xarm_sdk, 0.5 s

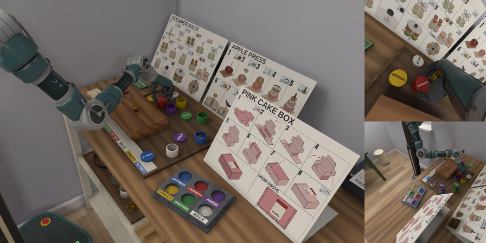R 612 -283 49, 0 -1 -100, 91 -42 0, 41, tips 15 15 125, 23 71 126, 6 71 125, -10 43 56, -22 42 51. Base. Camera -353 -976 812, 68 42 -60, 53 -85 1
arm.set_servo_cartesian([611.6, -283.0, 49.4, 179.8, 0.5, 65.2])
arm.set_gripper_position(364)
arm.move_thumb(14.9, 15.2, 124.5)
arm.move_index(23.3, 71.1, 125.5)
arm.move_middle(6.2, 71.4, 125.3)
arm.move_ring(-9.9, 43.1, 56.2)
arm.move_little(-21.9, 42.0, 51.0)
base.move(0.0, 0.0, 0.0)

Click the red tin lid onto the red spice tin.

arm.set_servo_cartesian([611.5, -282.8, 38.5, 179.7, 0.5, 65.2])
arm.set_gripper_position(234)
arm.move_thumb(17.9, 51.2, 114.4)
arm.move_index(21.1, 52.4, 120.4)
arm.move_middle(6.2, 53.8, 119.1)
arm.move_ring(-10.0, 43.3, 56.1)
arm.move_little(-21.3, 41.2, 51.7)
base.move(-0.2, -0.2, 0.0)
